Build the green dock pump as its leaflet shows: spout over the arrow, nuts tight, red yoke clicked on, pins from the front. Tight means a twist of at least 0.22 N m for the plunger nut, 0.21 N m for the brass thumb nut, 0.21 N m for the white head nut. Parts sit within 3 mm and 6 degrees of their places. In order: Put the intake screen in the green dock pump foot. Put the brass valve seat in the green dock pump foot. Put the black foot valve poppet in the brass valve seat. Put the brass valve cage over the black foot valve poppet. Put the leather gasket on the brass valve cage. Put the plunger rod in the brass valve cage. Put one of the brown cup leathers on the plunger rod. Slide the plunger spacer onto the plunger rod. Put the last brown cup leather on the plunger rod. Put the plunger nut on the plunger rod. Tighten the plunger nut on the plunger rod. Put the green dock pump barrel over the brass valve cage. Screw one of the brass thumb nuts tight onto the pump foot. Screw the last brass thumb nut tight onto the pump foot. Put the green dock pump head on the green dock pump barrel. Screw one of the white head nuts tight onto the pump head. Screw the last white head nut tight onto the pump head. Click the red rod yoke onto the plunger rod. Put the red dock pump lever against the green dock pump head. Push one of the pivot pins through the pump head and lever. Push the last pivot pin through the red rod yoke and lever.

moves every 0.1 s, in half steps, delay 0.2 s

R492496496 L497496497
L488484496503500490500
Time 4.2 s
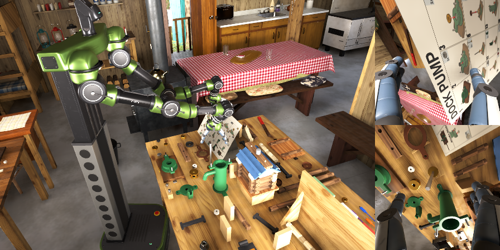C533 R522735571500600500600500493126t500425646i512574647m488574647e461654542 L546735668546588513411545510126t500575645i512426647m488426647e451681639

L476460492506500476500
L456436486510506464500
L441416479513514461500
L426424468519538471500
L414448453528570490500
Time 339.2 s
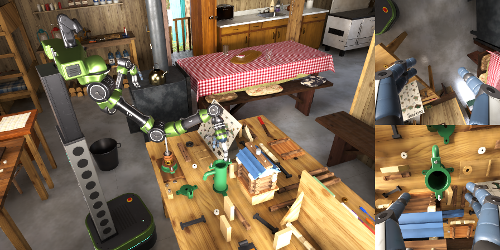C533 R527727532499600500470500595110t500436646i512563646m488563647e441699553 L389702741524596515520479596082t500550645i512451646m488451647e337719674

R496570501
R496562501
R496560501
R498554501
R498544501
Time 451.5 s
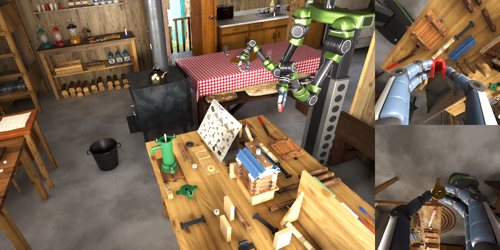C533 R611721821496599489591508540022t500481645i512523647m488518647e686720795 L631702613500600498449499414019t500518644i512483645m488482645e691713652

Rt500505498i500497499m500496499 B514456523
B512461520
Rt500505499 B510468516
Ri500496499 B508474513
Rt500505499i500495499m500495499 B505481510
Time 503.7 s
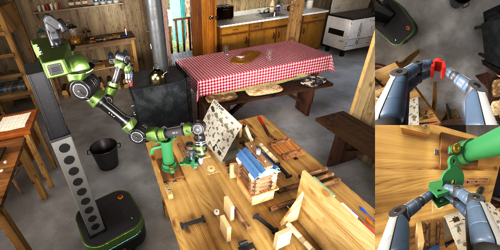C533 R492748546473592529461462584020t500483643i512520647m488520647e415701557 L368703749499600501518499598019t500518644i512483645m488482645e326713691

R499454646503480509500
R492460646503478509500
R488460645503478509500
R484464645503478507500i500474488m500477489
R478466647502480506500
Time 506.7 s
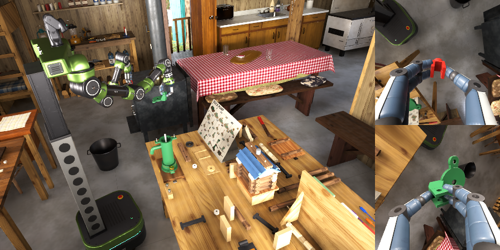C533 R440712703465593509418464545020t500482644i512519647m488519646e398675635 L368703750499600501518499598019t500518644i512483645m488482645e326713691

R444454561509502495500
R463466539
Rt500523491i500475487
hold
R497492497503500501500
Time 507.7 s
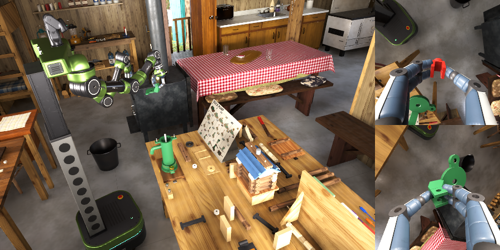C533 R426703720472595515416468543020t500481645i512518646m488518646e390667643 L368703750499600501518499598019t500518644i512483645m488482645e326713691

B492498470
B489498459
B485498448
B482498439
B481497431
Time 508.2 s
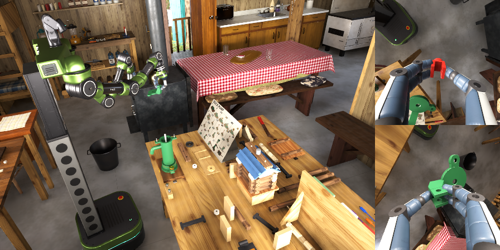C533 R433703709473595517419468550020t500481645i512518646m488518646e391668635 L377703743500600501525499597019t500518644i512483645m488482645e330713687

B479497426
B478497421
B477497419
B478497419
B478497422
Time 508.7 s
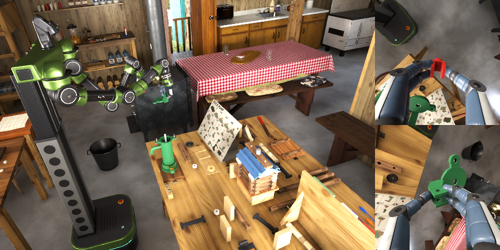C533 R447703668478595524434468568020t500481645i512518646m488518646e388667607 L401703715500600501548499588019t500518644i512483645m488482645e343713673

B479498425
B480498431
B483498439
B486497449
B489498460
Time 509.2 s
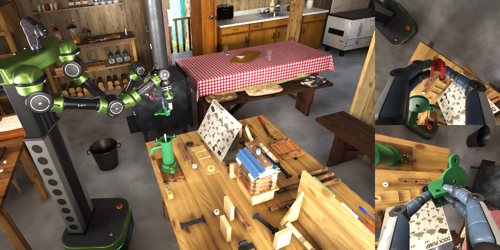C533 R450702620485595529455468583020t500481645i512518646m488518646e377667578 L419703678500600501570499571019t500518644i512483645m488482645e352713654

B492498471
B495499483
hold
hold
hold
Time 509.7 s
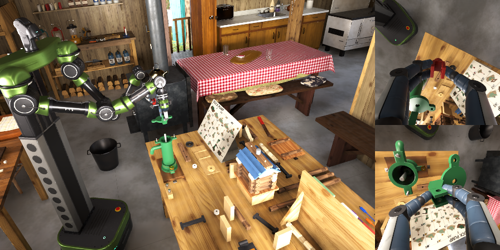C533 R447702597489595530467468589020t500481645i512518646m488518646e370667565 L424703658500600501579499561019t500518644i512483645m488482645e354713644

hold
hold
hold
R502498489502496495500
R506506481503496490500
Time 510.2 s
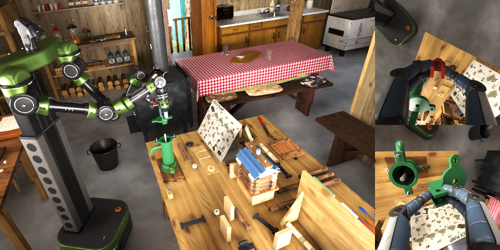C533 R447703597489595530467468589020t500481645i512518646m488518646e369667565 L424703659500600501579499561019t500518644i512483645m488482645e354713644

R495504474502502495500
R481496471501512504500
R476492477501514508500
R481490484
hold
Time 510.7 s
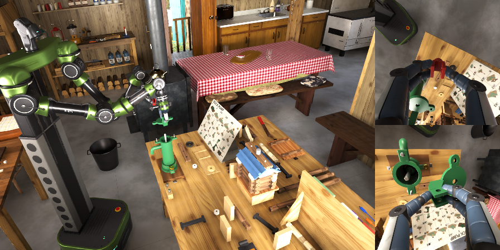C533 R448704595492595530467469589020t500481645i512518646m488518646e368671563 L424703659500600501579499561019t500518644i512483645m488482645e354713644

hold
hold
hold
hold
hold
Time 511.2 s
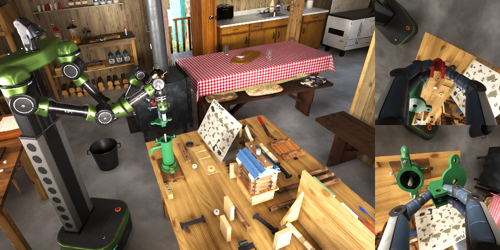C533 R446704593490595530472468591020t500481645i512518646m488518646e368672563 L424703659500600501579499561019t500518644i512483645m488482645e354713644

hold
R504492464504500500500
R511492432
R520494399507502502500
R522494383509502501500
R523494378510504503500 Lt500476489i500520491m500520492
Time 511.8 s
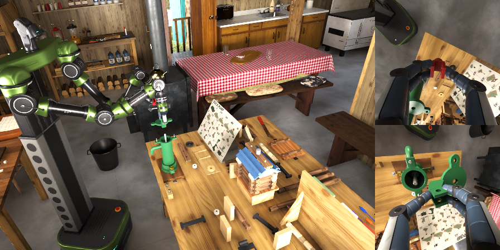C533 R447703588490595531472468590020t500481645i512518646m488518646e369672561 L424703659500600501579499561019t500518644i512483645m488482645e354713644

R521494383m500477489
R516500405507502502500
R511506427
R506516453
R501520474
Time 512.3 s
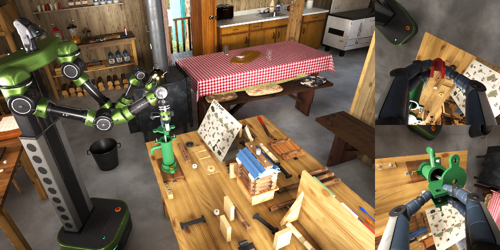C533 R452704565490593535474464589020t500481645i512517646m488518646e372673547 L424703658500600501579499561019t500518644i512483645m488482645e354713644

R498516488
hold
hold
hold
hold
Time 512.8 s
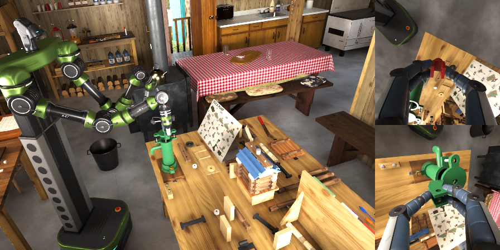C533 R453708562490593535474464589020t500481645i512517646m488518646e371674546 L424703659500600501579499561019t500518644i512483645m488482645e354713644

hold
R496496500
R496502500503502501500
R494506500
R493508498
R495508498
R495508498
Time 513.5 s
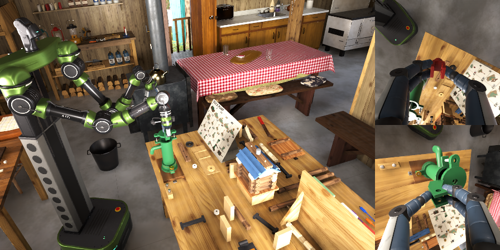C533 R453709563490593535474464590020t500481645i512517646m488518646e371674546 L424703659500600501579499561019t500518644i512483645m488482645e354713644

R495508498
R495508498
R495508498
R497508497
R497508497
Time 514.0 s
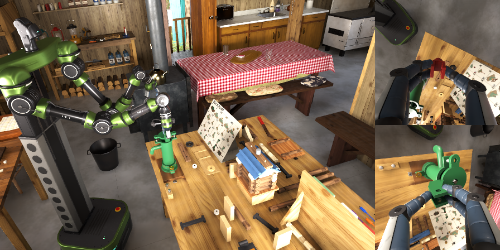C533 R453712563490593535475464590020t500481645i512517646m488518646e370676546 L424703659500600501579499561019t500518644i512483645m488482645e354713644

R497508497
R495508498
R494510500
R493488498
hold
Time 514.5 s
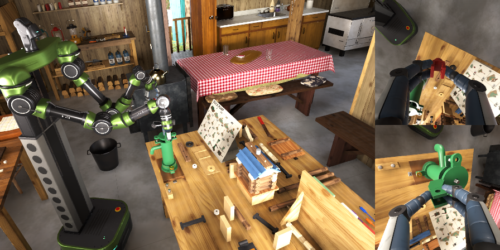C533 R453715563490593535475463590019t500480645i512516646m488517646e370676546 L424703658500600501579499561019t500518644i512483645m488482645e354713644

hold
hold
hold
hold
hold
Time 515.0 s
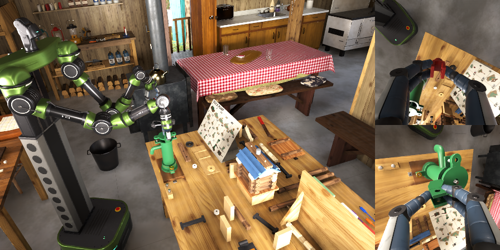C533 R453714563490593535474464590019t500480645i512516645m488516646e370676546 L424703659500600501579499561019t500518644i512483645m488482645e354713644

R496494500
R495494498
hold
R495490498
hold
R496490500
R497490499
hold
R499488496
R498490494
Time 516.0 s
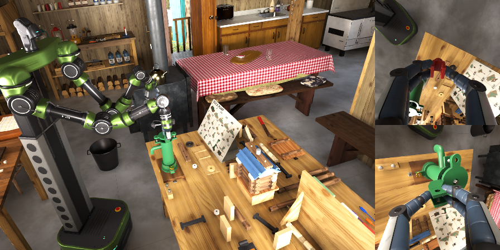C533 R453714563490593535474464590019t500480645i512516645m488516646e370676546 L424703659500600501579499561019t500518644i512483645m488482645e354713644

R495492493
R495496493
R494496496
R494492496i500478490m500479489
R493490498
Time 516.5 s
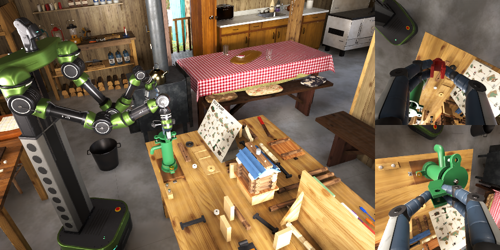C533 R453714562490593535474464590019t500480645i512516645m488516646e370676546 L424703659500600501579499561019t500518644i512483645m488482645e354713644

R493492498
R493494498
R495496498
R497494497
R495490498
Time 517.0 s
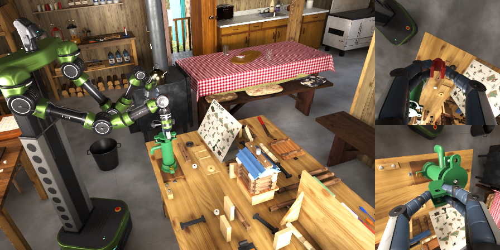C533 R452714562490593535475464590019t500480645i512517646m488517646e370677546 L424703659500600501579499561019t500518644i512483645m488482645e354713644

R494490500
R494492500
R495496498
R495496498
R496492500
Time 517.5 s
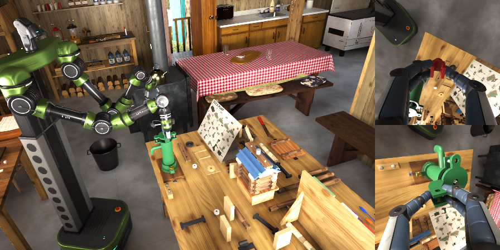C533 R452713563490593535475464590019t500480645i512517646m488517646e370677546 L424703659500600501579499561019t500518644i512483645m488482645e354713644

R496490501
R498490501
R498490501
hold
R497492499
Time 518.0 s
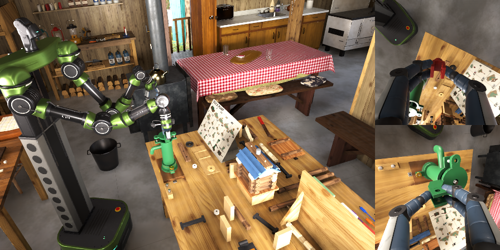C533 R452713563490593535475464590020t500480645i512517646m488517646e370676546 L424703659500600501579499561019t500518644i512483645m488482645e354713644

R497494499
hold
R495494498
hold
R497492497
R499490498
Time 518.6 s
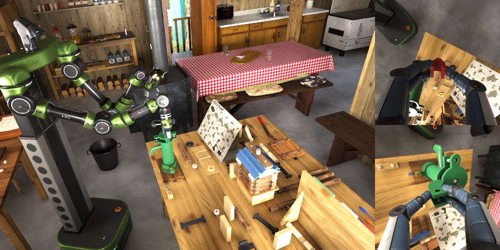C533 R453713563490593535474464590020t500480645i512517646m488517646e370676546 L424703659500600501579499561019t500518644i512483645m488482645e354713644

R499490496
R500488496
R498490494
R496494495
Li500520492m500521491
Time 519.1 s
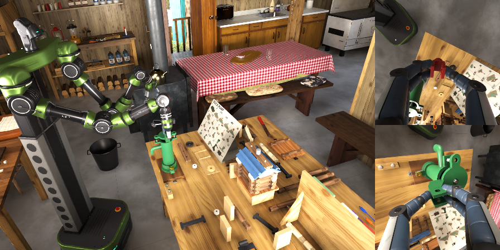C533 R453713563490593535474464590020t500480645i512517646m488517646e371675546 L424703659500600501579499561019t500518644i512483645m488482645e354713644

hold
R497494497
R496490495
hold
R496492495
R496496495
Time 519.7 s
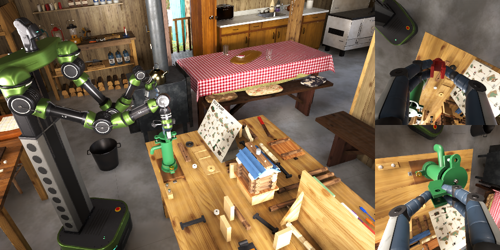C533 R453713563490593535474464590019t500480645i512517646m488517646e371675546 L424703659500600501579499561019t500518644i512483646m488482645e354713644

hold
R495494498
R495492498
R494488496
R493490494
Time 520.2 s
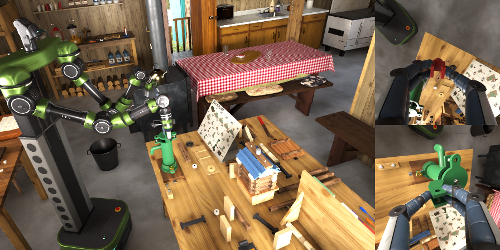C533 R453713562490593535474464590019t500480645i512517646m488517646e371675546 L424703659500600501579499561019t500518644i512483646m488482645e354713644

R493490494
R492490496
R494490496
R494490496
R492490496
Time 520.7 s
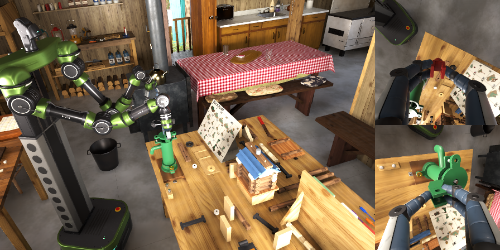C533 R453713562490593535475464590020t500480645i512517646m488517646e370676545 L424703659500600501579499561019t500518644i512483646m488482645e354713644

R493492498
hold
R495496498
hold
R496494500
R494490500
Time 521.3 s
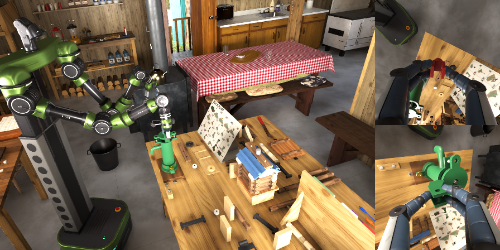C533 R452713562490593535475464590020t500480645i512517646m488517646e370676545 L424703659500600501579499561019t500518644i512483646m488482645e354713644

hold
R494488500
R494490500
hold
R496490501
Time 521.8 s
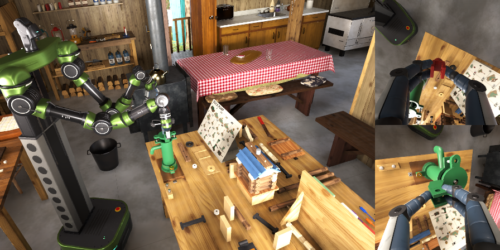C533 R452712562490593535475464590020t500480645i512517646m488517646e370677546 L424703659500600501579499561019t500518644i512483646m488482645e354713644

R496490501
R496492501
R496494500
hold
R495496498
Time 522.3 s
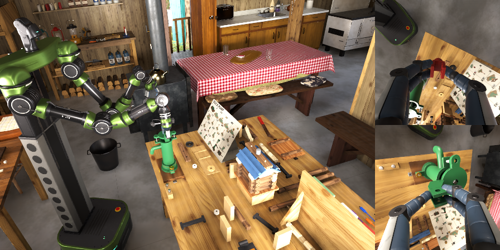C533 R452712563490593535475464590020t500480645i512517646m488517646e370676546 L424703659500600501579499561019t500518644i512483646m488482645e354713644

R495494498
R496490500
R498490501
R500490500
R500490500
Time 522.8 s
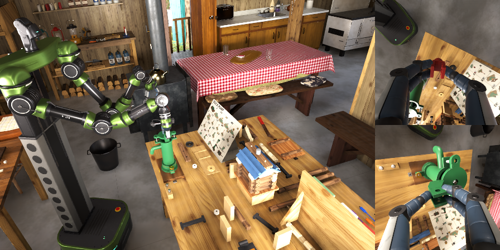C533 R452712563490593535475464590020t500480645i512517646m488517646e370676546 L424703659500600501579499561019t500518644i512483646m488482645e354713644

hold
R497492499
R496496500
R495496498
hold
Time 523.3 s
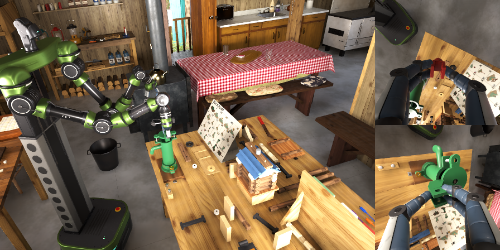C533 R453712563490593535474464590020t500480645i512517646m488517646e370675546 L424703659500600501579499561019t500518644i512483646m488482645e354713644

Rt500526489
R497490499
R499490498
R501490497
R501490497
R499490496
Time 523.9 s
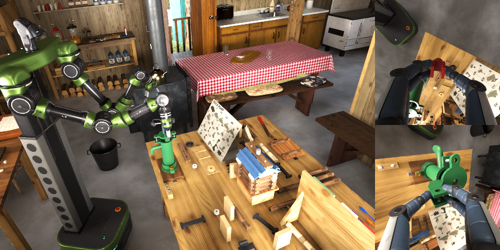C533 R453712563490593535474464590020t500480645i512517646m488517646e371675546 L424703659500600501579499561019t500518644i512483646m488482645e354713644

R496492495
R494494496
R495496498
R495496498
hold
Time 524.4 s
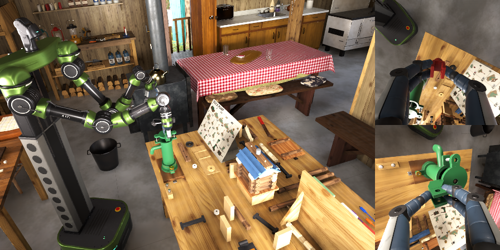C533 R453712563490593535474464590020t500480645i512517646m488517646e371675546 L424703659500600501579499561019t500518644i512483646m488482645e354713644

R497492497
R498490494
hold
R497488493
R497490493
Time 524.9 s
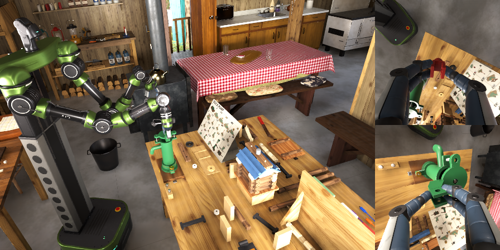C533 R453712563490593535474464590020t500480645i512517646m488517646e371675546 L424703659500600501579499561019t500518644i512483646m488482645e354713644

R496492495
R494496496
R495496498
hold
R497492497
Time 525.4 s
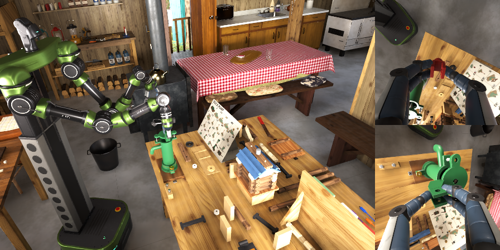C533 R453711563490593535474464590019t500480645i512517646m488517646e371675546 L424703659500600501579499561019t500518644i512483646m488482645e354713644

R496490495
hold
R493488494
R491488493
R493492494
R494496496
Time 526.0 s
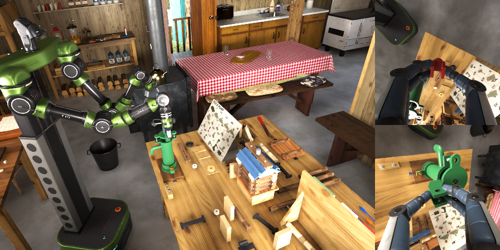C533 R453711562490593535474464590020t500480645i512517646m488517646e371675546 L424703659500600501579499561019t500518644i512483646m488482645e354713644

R497496497
hold
R497492497
R492490496
hold
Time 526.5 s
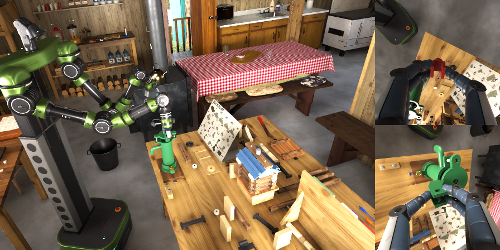C533 R453711562490593535475463590019t500480645i512517646m488517646e371675545 L424703659500600501579499561019t500518644i512483646m488482645e354713644

R492490496
R492488496
R493490498
R493494498
hold
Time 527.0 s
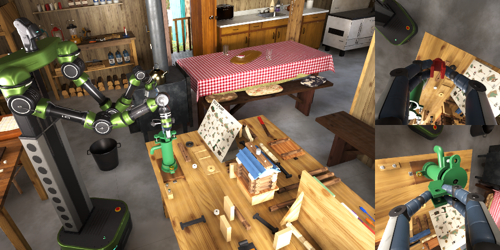C533 R453711562490593535475464590020t500480645i512517646m488517646e371676545 L424703659500600501579499561019t500518644i512483646m488482645e354713644

R495496498
R497492497
R493490498
R494490500
R494490500
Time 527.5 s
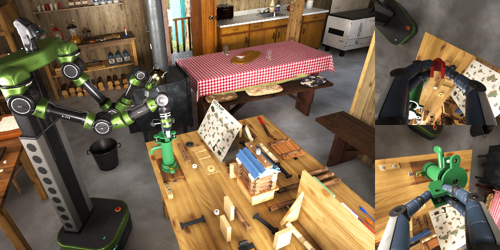C533 R452711562490593535475464590020t500480645i512517646m488517646e370676545 L424703659500600501579499561019t500518644i512483646m488482645e354713644

R494490500
R494490500
R494488502
hold
R496492501
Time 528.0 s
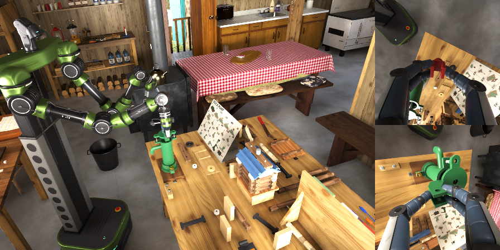C533 R452711562490593535475464590020t500480645i512517646m488517646e370676546 L424703659500600501579499561019t500518644i512483646m488482645e354713644

R496494500
R495496498
hold
R496492500
R498490501
